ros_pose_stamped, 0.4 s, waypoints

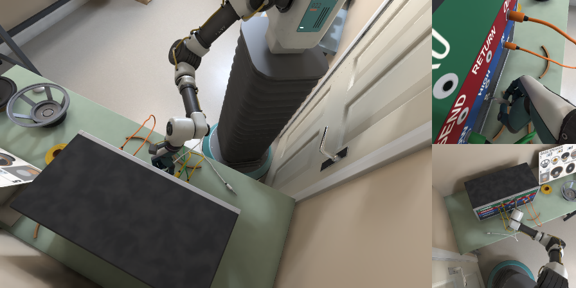R 395 -520 866, 63 10 -77, -50 -71 -50, 1, tips 17 36 106, 18 58 108, 6 45 63, -10 43 56, -22 42 51. Base. Camera 661 -467 1632, -44 18 -88, 16 98 12
pose: {position: {x: 0.3955, y: -0.5197, z: 0.8662}, orientation: {x: -0.876, y: 0.342, z: -0.294, w: 0.171}}
gripper: {position: 0.0005}
thumb: {thumb_x: 0.0172, thumb_y: 0.0358, thumb_z: 0.1064}
index: {index_x: 0.0185, index_y: 0.0577, index_z: 0.1083}
middle: {middle_x: 0.0061, middle_y: 0.0450, middle_z: 0.0630}
ring: {ring_x: -0.0101, ring_y: 0.0429, ring_z: 0.0563}
little: {little_x: -0.0219, little_y: 0.0420, little_z: 0.0509}
base: {forward: 0.0000, left: 0.0000, turn_left: 0.000}

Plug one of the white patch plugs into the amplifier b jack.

pose: {position: {x: 0.4053, y: -0.5269, z: 0.8695}, orientation: {x: -0.875, y: 0.341, z: -0.297, w: 0.170}}
gripper: {position: 0.0000}
thumb: {thumb_x: 0.0200, thumb_y: 0.0580, thumb_z: 0.0921}
index: {index_x: 0.0235, index_y: 0.0347, index_z: 0.0891}
middle: {middle_x: 0.0062, middle_y: 0.0451, middle_z: 0.0629}
ring: {ring_x: -0.0106, ring_y: 0.0424, ring_z: 0.0560}
little: {little_x: -0.0214, little_y: 0.0417, little_z: 0.0510}
